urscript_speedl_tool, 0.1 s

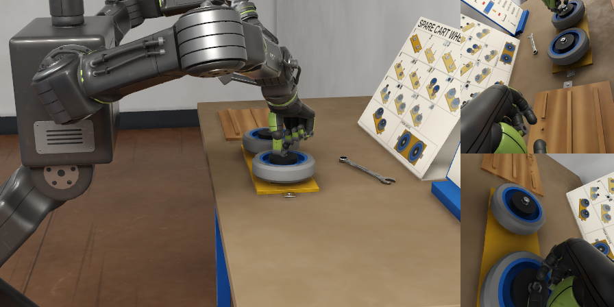R 99 457 1406, 0 100 0, 41 0 91, 8, tips 17 31 106, 18 63 108, 6 43 74, -10 40 66, -22 39 59. L 56 389 1837, -1 100 -1, -58 0 82, 11, tips 17 -28 106, 17 -66 108, 6 -44 74, -9 -40 66, -21 -39 59. Base. Camera 508, -1 31 95, 100 2 0

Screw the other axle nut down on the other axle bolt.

speedl(in_tool([0.000, 0.000, 0.000, -0.01, -0.02, -1.14]), a=5) # right
rq_move(234) # right
set_thumb([0.000, 0.000, 0.000]) # right
set_index([0.000, 0.000, 0.000]) # right
set_middle([0.000, 0.000, 0.000]) # right
set_ring([0.000, 0.000, 0.000]) # right
set_little([0.000, 0.000, 0.000]) # right
speedl(in_tool([0.000, 0.000, 0.000, 0.00, 0.00, 0.00]), a=5) # left
rq_move(224) # left
set_thumb([0.000, 0.000, 0.000]) # left
set_index([0.000, 0.000, 0.000]) # left
set_middle([0.000, 0.000, 0.000]) # left
set_ring([0.000, 0.000, 0.000]) # left
set_little([0.000, 0.000, 0.000]) # left
set_base([0.000, 0.000, 0.00])
